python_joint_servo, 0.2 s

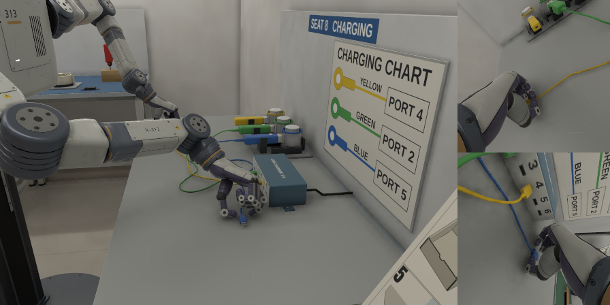R joints 56 23 -79 77 12 -72 42, 665 -166 1, 13 -51 -85, 98 22 2, 13, tips 17 27 106, 17 67 108, 6 43 74, -10 40 66, -21 39 59. L joints 38 97 -95 124 -12 -35 119, 339 437 -5, 9 -9 -99, -94 -33 -6, 0, tips 18 -37 105, 19 -51 108, 6 -43 71, -10 -40 63, -22 -39 57. Torso joints 710. Base. Camera 711 -848 435, -10 92 -38, 99 11 -1
right.servo_j([0.985, 0.409, -1.380, 1.342, 0.208, -1.259, 0.740])
right.gripper.move(0.013)
right.move_thumb(0.017, 0.027, 0.106)
right.move_index(0.017, 0.067, 0.108)
right.move_middle(0.006, 0.043, 0.074)
right.move_ring(-0.010, 0.040, 0.066)
right.move_little(-0.021, 0.039, 0.059)
left.servo_j([0.662, 1.687, -1.655, 2.165, -0.215, -0.612, 2.080])
left.gripper.move(0.000)
left.move_thumb(0.018, -0.037, 0.105)
left.move_index(0.019, -0.051, 0.108)
left.move_middle(0.006, -0.043, 0.071)
left.move_ring(-0.010, -0.040, 0.063)
left.move_little(-0.022, -0.039, 0.057)
torso.move(0.710)
base.move(0.000, 0.000, 0.000)

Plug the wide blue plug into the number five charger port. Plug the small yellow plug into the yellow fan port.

right.servo_j([0.981, 0.404, -1.381, 1.329, 0.204, -1.251, 0.742])
right.move_thumb(0.017, 0.027, 0.107)
right.move_index(0.017, 0.067, 0.107)
right.move_middle(0.007, 0.043, 0.074)
right.move_little(-0.021, 0.039, 0.060)
left.servo_j([0.662, 1.682, -1.656, 2.159, -0.219, -0.611, 2.083])
left.move_thumb(0.018, -0.040, 0.105)
left.move_index(0.020, -0.048, 0.106)
left.move_little(-0.021, -0.039, 0.057)
